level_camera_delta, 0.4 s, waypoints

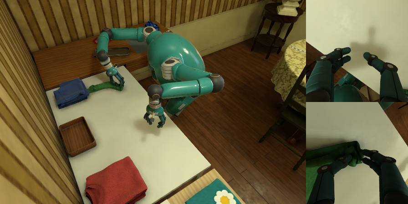R -247 926 1105, 40 90 -19, 80 -44 -40, 25, tips 0 -22 145, 12 20 146, -12 20 146. L 5 856 692, 0 100 1, -97 0 25, 30, tips 0 24 146, 12 -23 146, -12 -23 147. Base. Camera 958, 0 71 71, 100 1 0

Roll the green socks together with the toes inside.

R487497506526499551505t500498500i500503500m500502500 L500500500500500500501t500499499i500500500m500500500 B500500500
